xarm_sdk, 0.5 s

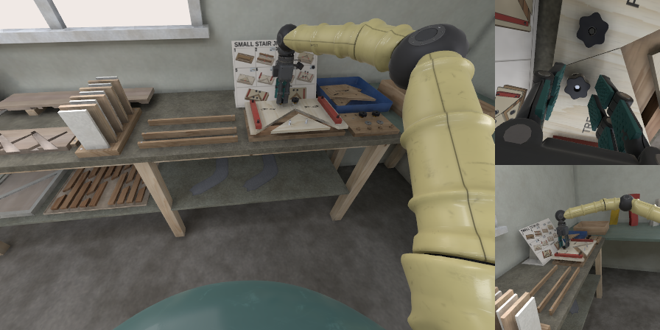R 983 -193 79, 0 -1 -100, -100 -1 0, 44. Base. Head -2 45. Camera 132 -4 494, 71 -3 -71, -4 -100 0
arm.set_servo_cartesian([982.7, -193.1, 79.2, -179.8, -0.4, -89.5])
arm.set_gripper_position(332)
base.move(0.0, 0.0, 0.0)
head.move(-2.3, 44.9)

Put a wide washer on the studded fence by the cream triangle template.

arm.set_servo_cartesian([966.5, -242.8, 108.9, -179.7, -0.4, -72.5])
arm.set_gripper_position(355)
base.move(0.0, 0.1, 0.0)
